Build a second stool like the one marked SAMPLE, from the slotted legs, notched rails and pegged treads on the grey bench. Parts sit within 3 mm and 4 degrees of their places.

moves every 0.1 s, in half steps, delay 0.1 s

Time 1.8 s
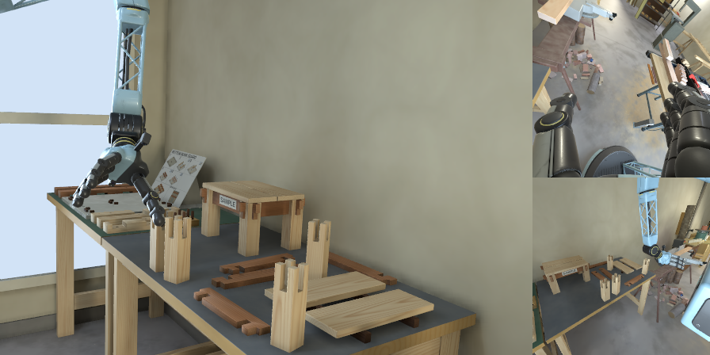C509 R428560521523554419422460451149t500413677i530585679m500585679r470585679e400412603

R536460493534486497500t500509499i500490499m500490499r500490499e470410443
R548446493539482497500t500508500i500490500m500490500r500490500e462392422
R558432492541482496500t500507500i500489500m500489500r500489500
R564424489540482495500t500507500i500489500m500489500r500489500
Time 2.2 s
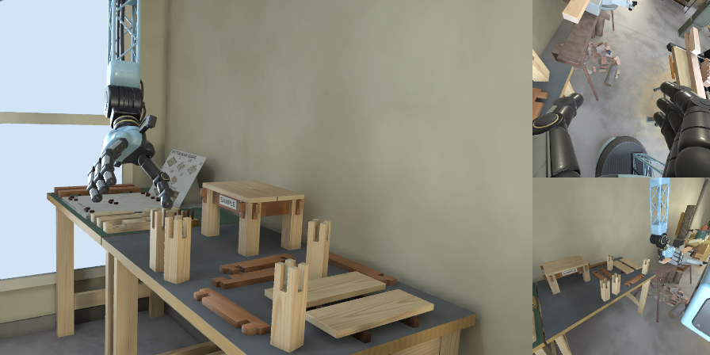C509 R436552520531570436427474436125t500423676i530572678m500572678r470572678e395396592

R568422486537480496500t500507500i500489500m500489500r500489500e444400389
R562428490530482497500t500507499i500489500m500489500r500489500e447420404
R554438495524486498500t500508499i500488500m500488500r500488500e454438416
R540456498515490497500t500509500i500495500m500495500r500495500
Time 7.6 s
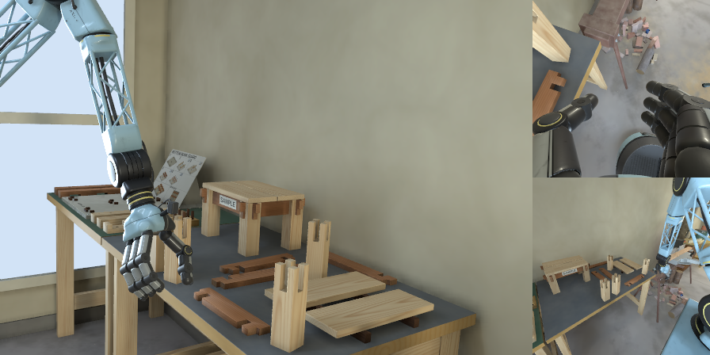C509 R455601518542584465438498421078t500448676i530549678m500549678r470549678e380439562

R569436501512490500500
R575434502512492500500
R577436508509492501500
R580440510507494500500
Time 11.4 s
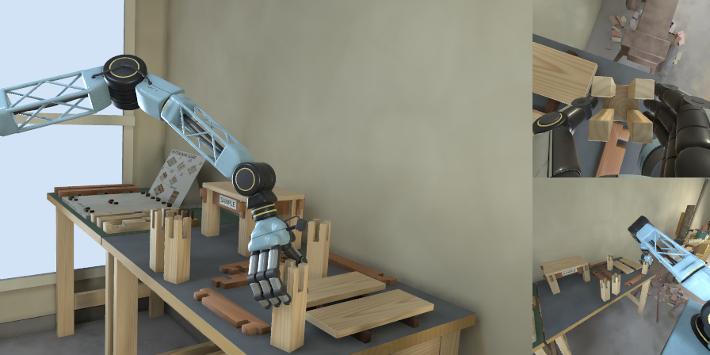C509 R522610535535590473437501422078t500448676i530549678m500549678r470549678e407494600

Rt500511500i500489500m500489500r500489500
Rt500512500i500488500m500488500r500488500
Rt500512500i500489500m500489500r500489500
Rt500504500i500498500m500498500r500498500
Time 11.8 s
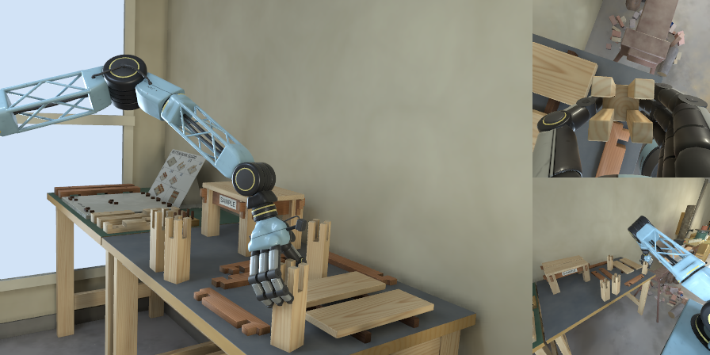C509 R522610535535590473437501422057t500458676i530538678m500538678r470538678e407494600

Rt500513497i500495499m500495499r500495499
Rt500524493i500490497m500490497r500490497
Rt500528491i500486496m500486496r500486496
R500498500
R500484500t500528491i500484496m500484496r500484496
R498466503
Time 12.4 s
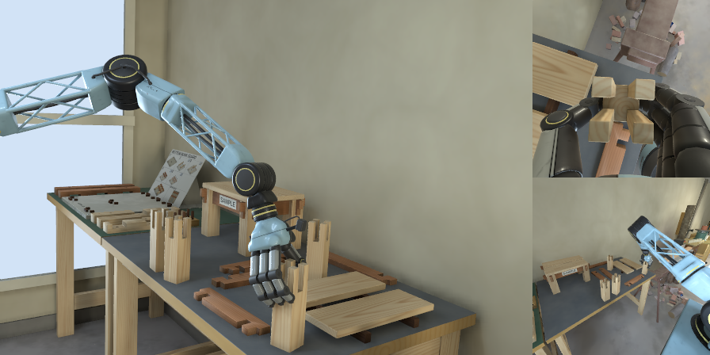C509 R522610535535590473437501422051t500462675i530536678m500536678r470536678e407494600

R489446523500498500500
R477438551499496502500
R468432583500490504500
R458432603501488505500
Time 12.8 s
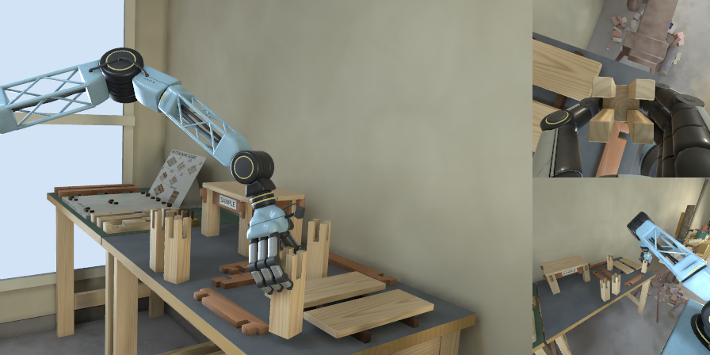C509 R520602539535590474438501421051t500462675i530536678m500536678r470536678e403488603

R455434613502484504500e437432549
R455438617502482504500e434434545
R457442621504480505500e436438539
R457446621504478505500e437444533
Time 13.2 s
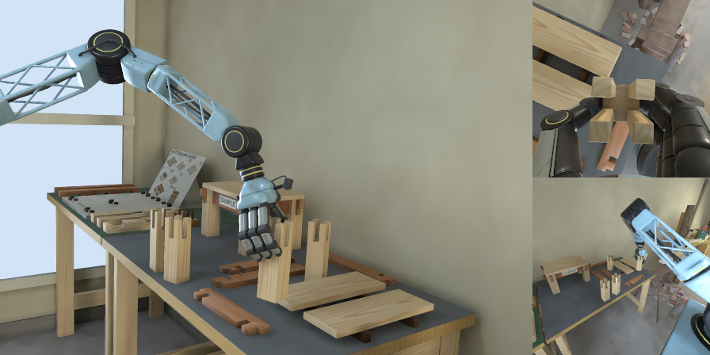C509 R511589560535591478447500415051t500462675i530536678m500536678r470536678e391475613

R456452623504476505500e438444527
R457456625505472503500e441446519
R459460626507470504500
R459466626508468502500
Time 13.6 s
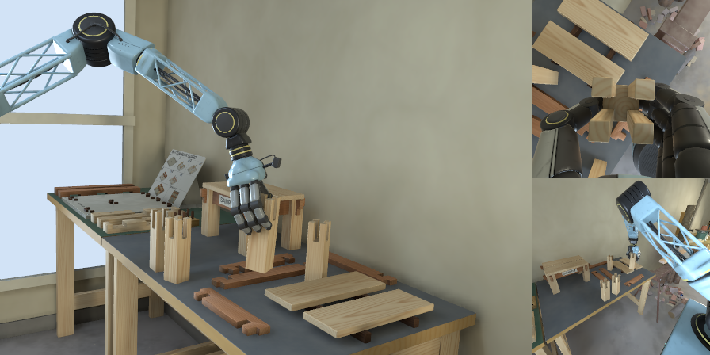C509 R503579585536592487462502408051t500462675i530536678m500536678r470536678e378464619

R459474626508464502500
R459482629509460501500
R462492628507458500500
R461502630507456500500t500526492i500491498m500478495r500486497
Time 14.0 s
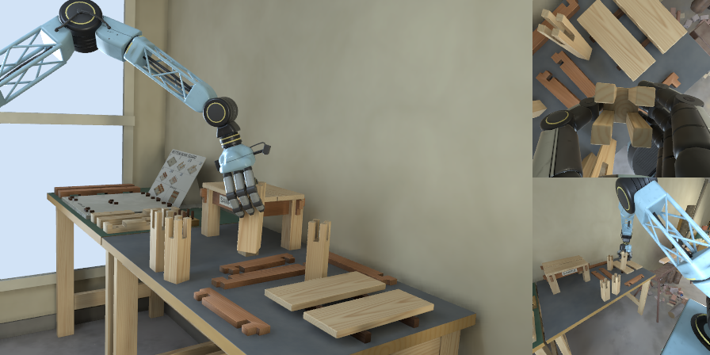C509 R495574611537593500485506401051t500464675i530529676m500539678r470534677e368455620

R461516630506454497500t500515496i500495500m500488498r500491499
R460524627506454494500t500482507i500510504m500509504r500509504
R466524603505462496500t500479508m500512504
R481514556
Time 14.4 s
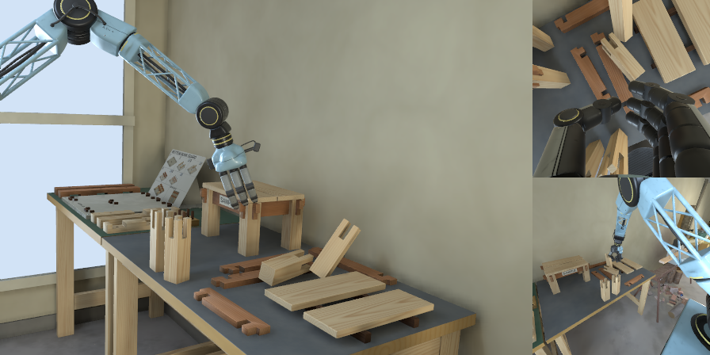C509 R487576637537592515516509402011t500486669i530521675m500521675r470521675e365451618

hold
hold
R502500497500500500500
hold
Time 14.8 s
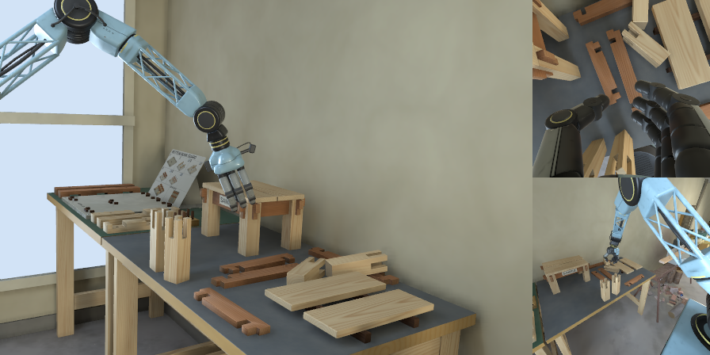C509 R484578644536591519525510404040t500467676i530531678m500530678r470530678e365450618

R500500500
Rt500498500i500502500m500502500r500502500
R498500499503504499500t500495500i500505500m500505500r500505500
R498500499506510497500t500491500i500509500m500509500r500509500
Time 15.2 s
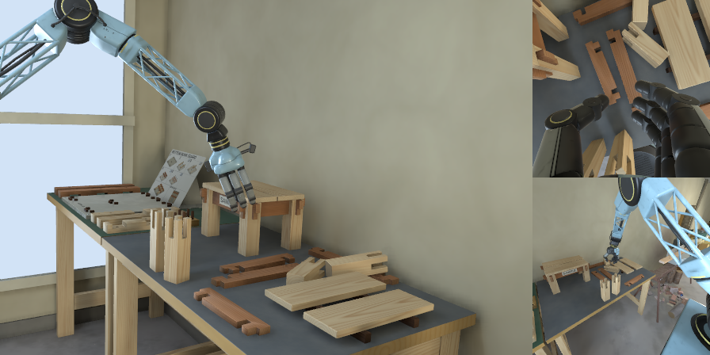C509 R484578644536591519525510404041t500467676i530531678m500531678r470531678e365451618

R497500501510518494500t500489500i500511500m500511500r500511500
R495498501512526491500t500489500i500511500m500511500r500511500
R487498506516532488500i500507500m500507500
R481496510518536485500
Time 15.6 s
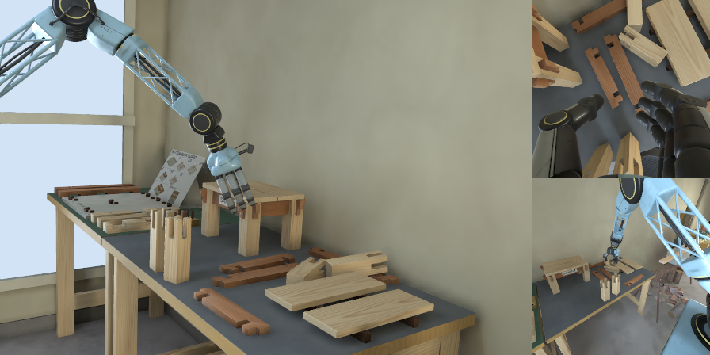C509 R484578644541589520515515402061t500457676i530542678m500542678r470542679e363449618

R478496510517538482500
R474494513517538480500
R471496518517538480500
R469496517514538480500
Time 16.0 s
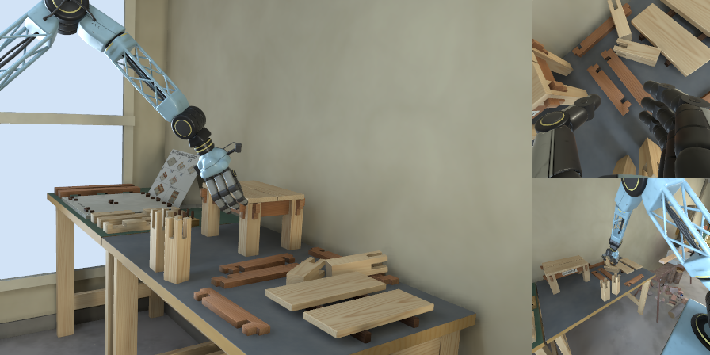C509 R479577647558580517489528405069t500453676i530545678m500545678r470546678e357443615

R472496516512532484500
R476496518510524487500
R484496512506516490500
R490498506504512493500
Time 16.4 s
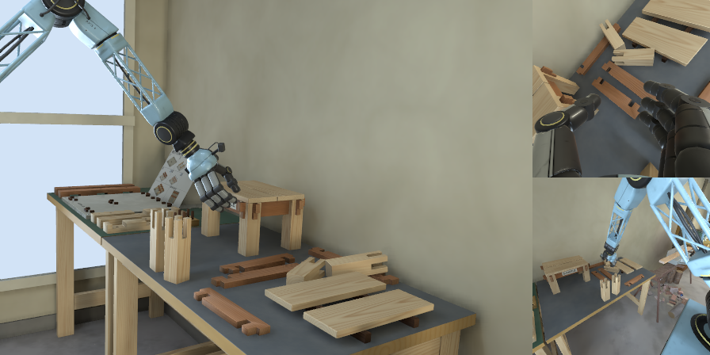C509 R475576650568573511475537411069t500453676i530545678m500545678r470546678e355441614

hold
R499500502
hold
hold
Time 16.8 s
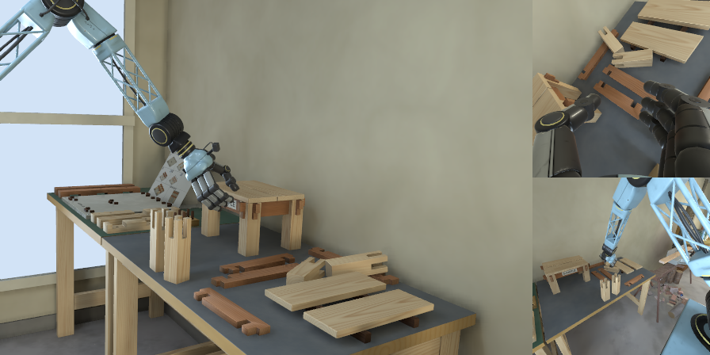C509 R474576651571570509471539413069t500453676i530545678m500545678r470546678e355441615

hold
B501500497
B506500489
B512500477
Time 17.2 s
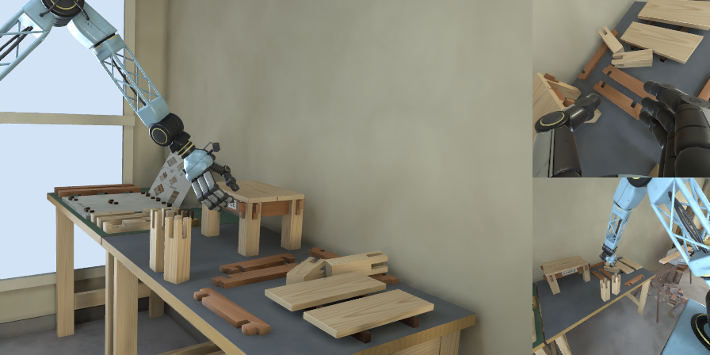C509 R474576650571570509471539413069t500453676i530545678m500545678r470546678e355441614

R504502498 B519499464
B525499452
R503500495 B530498442
B534498434
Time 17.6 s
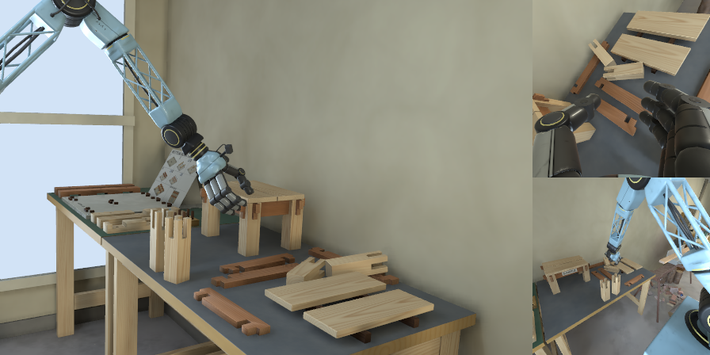C509 R488576636571570502463539416069t500453676i530545678m500545678r470546678e367441612

R502500497 B538498427
R502500497 B540497424
B541497421
B541497422
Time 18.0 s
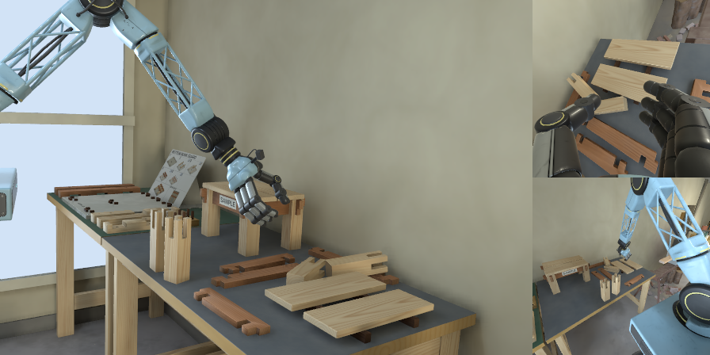C509 R515576604570570488448539424069t500453676i530545678m500545678r470546678e390441603

B540497426
B537498430
B533498438
R499498502 B528498446
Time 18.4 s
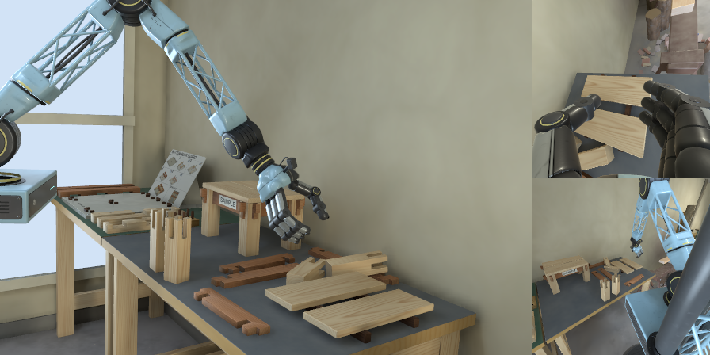C509 R536576563566570474433539437069t500453676i530545678m500545678r470546678e414441588

B522499456
B516499470
R497498505 B509499482
hold
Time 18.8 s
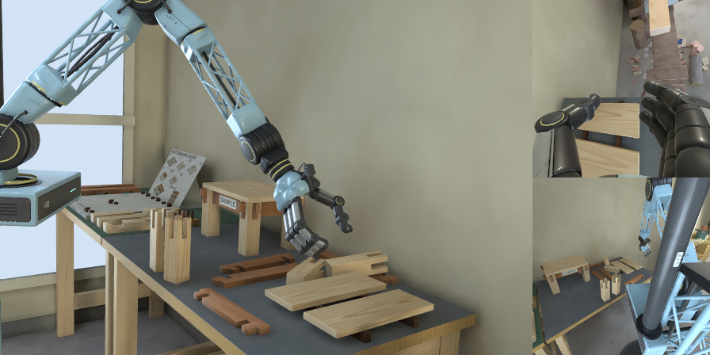C509 R544576537562571466426539446069t500453676i530545678m500545678r470546678e426441578

R499498506
R499498502
hold
hold
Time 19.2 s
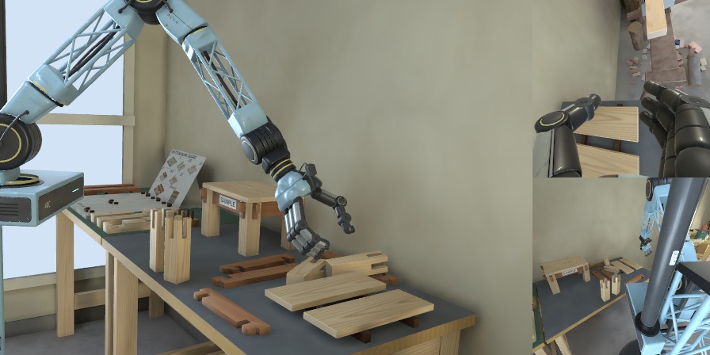C509 R544575535562570465425539447069t500453676i530545678m500545678r470546678e427441577

hold
hold
hold
R499498506500504496500
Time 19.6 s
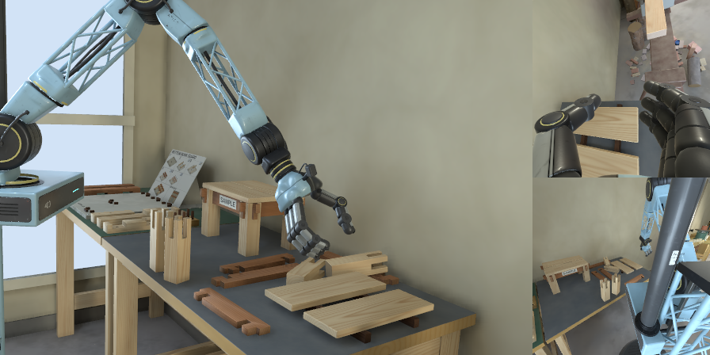C509 R544576535562570465425539447069t500453676i530545678m500545678r470546678e427441577

R496498514501512491500
R494498526501520487500
R493498535499526481500
R492496549501534475500
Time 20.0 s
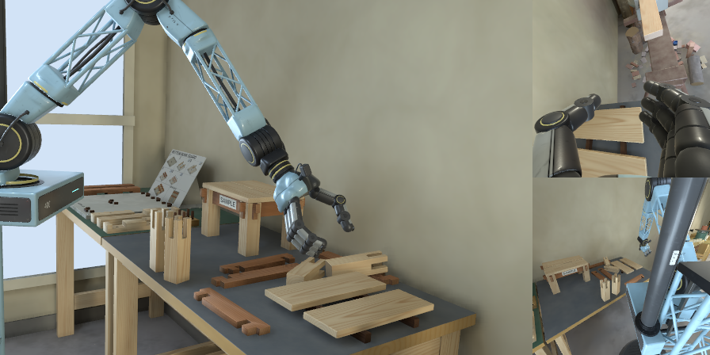C509 R544575538563566460423545454069t500453676i530545678m500545678r470546678e427441578

R491494555501540470500
R493494563505544468500
R497496565505544468500
R500496563505544468500
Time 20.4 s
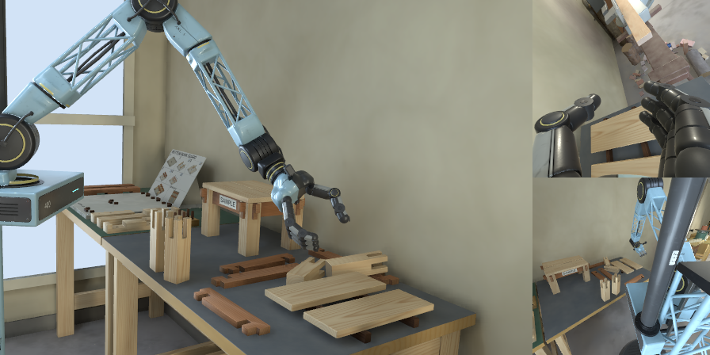C509 R542574549562555444424561477069t500453676i530545678m500545678r470546678e428444588

R500498563507542467500
R502498564510542467500
R503500562510542467500
R506500561512542468500
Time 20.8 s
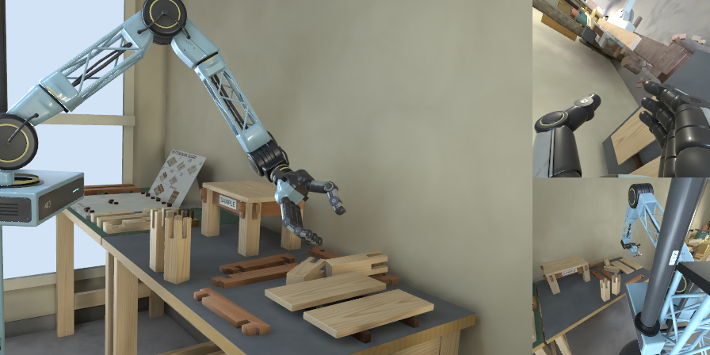C509 R542573561555546430437577502069t500453676i530545678m500545678r470546678e431451600

R507502560512540468500
R508500558513540466500
R508502558515538467500
R509502556515538467500
